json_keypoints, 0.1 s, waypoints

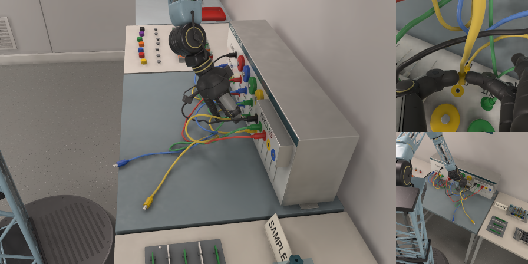R 607 -382 951, 35 -43 -83, 29 89 -34, 9, tips 0 -17 158, 30 94 177, 0 15 161, -30 94 177. Camera 34 -1026 1566, 44 65 -62, 84 -54 3
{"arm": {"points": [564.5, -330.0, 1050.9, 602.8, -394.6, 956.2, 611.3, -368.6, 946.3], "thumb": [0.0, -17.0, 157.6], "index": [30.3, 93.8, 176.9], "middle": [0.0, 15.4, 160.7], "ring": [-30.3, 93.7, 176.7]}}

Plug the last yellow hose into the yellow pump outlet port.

{"arm": {"points": [564.4, -330.2, 1051.3, 603.5, -390.6, 954.7, 609.2, -372.7, 947.9], "thumb": [0.0, -6.8, 151.5], "index": [30.3, 93.7, 177.0], "middle": [0.0, -3.5, 148.7], "ring": [-30.3, 93.6, 176.8]}}
